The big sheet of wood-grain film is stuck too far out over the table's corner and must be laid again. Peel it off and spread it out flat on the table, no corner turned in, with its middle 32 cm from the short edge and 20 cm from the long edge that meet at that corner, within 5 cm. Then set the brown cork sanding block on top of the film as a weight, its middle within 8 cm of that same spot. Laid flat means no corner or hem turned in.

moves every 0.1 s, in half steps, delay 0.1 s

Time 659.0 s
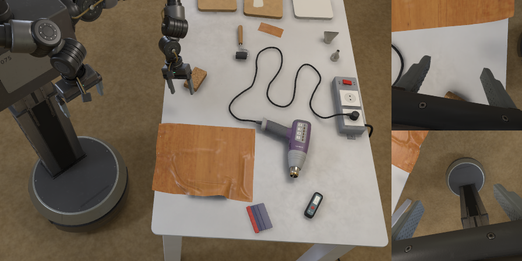C560 R425767424500600500427500432110e360677409 L500859501526589463411537527079e486762581

L543490605508514529500
L543490607508516529508
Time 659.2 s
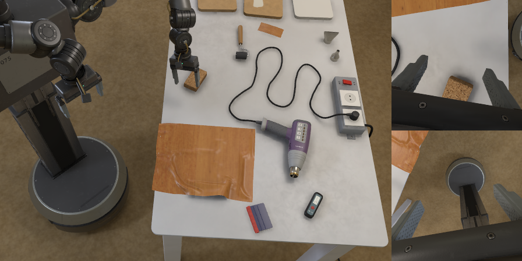C560 R425767424500600500427500432110e360677409 L505858512516592465409528532087e483754584

L543492607510516529500
L539502596508514527500
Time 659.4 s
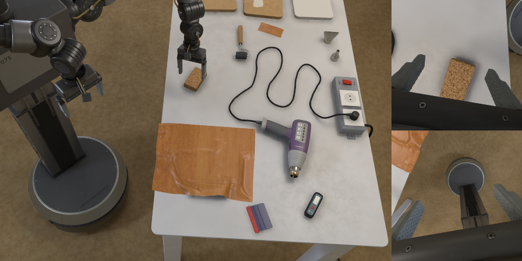C560 R425767424500600500427500432110e360677409 L510857526502595467409515539095e481749585

L530528575507510522500
L518550547507508516500
